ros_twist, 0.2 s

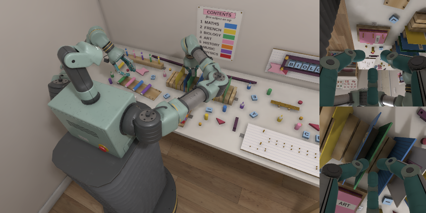R 630 -151 142, 23 1 -97, 0 -100 -1, 16, tips 0 -16 146, 14 8 147, -14 8 146. L 381 109 271, 6 -57 -82, 82 50 -29, 29, tips 0 23 147, 19 -11 147, -20 -11 147. Base. Camera -271 -497 996, 52 37 -77, 46 -88 -10

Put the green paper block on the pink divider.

right_twist: {linear: {x: 0.014, y: -0.003, z: -0.073}, angular: {x: 0.00, y: 0.00, z: 0.00}}
right_gripper: {position: 0.016}
right_thumb: {thumb_x: 0.000, thumb_y: 0.000, thumb_z: 0.000}
right_index: {index_x: 0.000, index_y: 0.000, index_z: 0.000}
right_middle: {middle_x: 0.000, middle_y: 0.000, middle_z: 0.000}
left_twist: {linear: {x: 0.000, y: 0.000, z: 0.000}, angular: {x: 0.00, y: 0.00, z: 0.00}}
left_gripper: {position: 0.030}
left_thumb: {thumb_x: 0.000, thumb_y: 0.000, thumb_z: 0.000}
left_index: {index_x: 0.000, index_y: 0.000, index_z: 0.000}
left_middle: {middle_x: 0.000, middle_y: 0.000, middle_z: 0.000}
cmd_vel: {linear: {x: 0.000, y: 0.000}, angular: {z: 0.00}}
